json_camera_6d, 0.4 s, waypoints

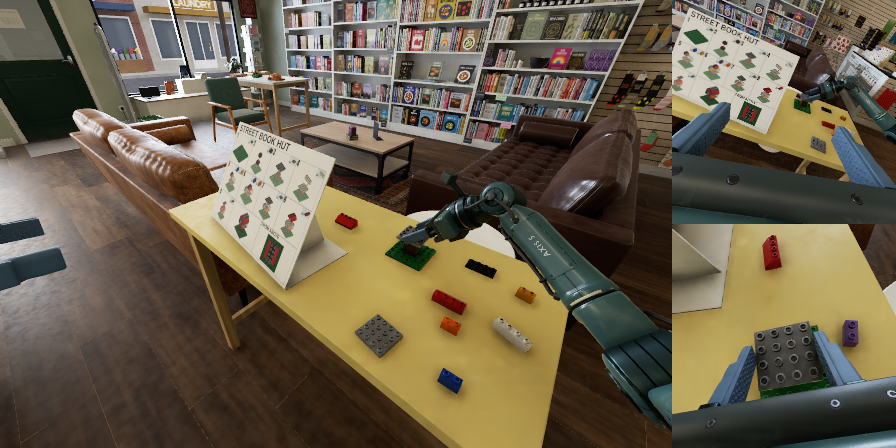R 195 20 667, -55 31 78, 66 -42 63, 63. L -298 19 269, 62 -27 74, 79 23 -58, 110. Base. Camera 452, 0 -84 -55
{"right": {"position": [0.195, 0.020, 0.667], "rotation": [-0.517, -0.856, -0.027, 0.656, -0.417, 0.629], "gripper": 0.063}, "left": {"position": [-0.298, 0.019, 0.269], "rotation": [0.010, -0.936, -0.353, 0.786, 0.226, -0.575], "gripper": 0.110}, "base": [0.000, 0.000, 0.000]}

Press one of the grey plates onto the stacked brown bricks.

{"right": {"position": [0.195, 0.024, 0.671], "rotation": [-0.516, -0.856, -0.029, 0.657, -0.417, 0.628], "gripper": 0.053}, "left": {"position": [-0.298, 0.019, 0.269], "rotation": [0.010, -0.936, -0.353, 0.786, 0.226, -0.576], "gripper": 0.110}, "base": [0.000, 0.000, 0.000]}
